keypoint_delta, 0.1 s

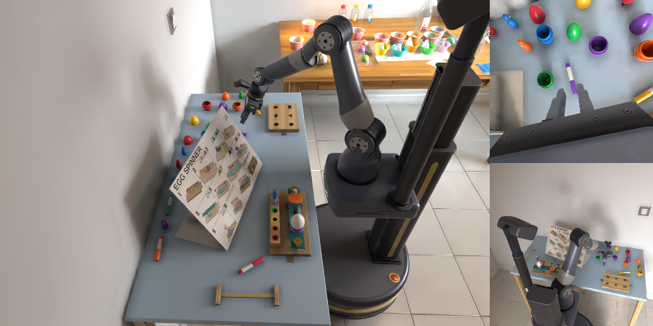R -48 865 1161, -41 91 2, 6 1 100, 25. Base. Camera 957, -3 70 71, 100 5 0

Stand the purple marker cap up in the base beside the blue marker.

R498518500503501500503501500 B500500500
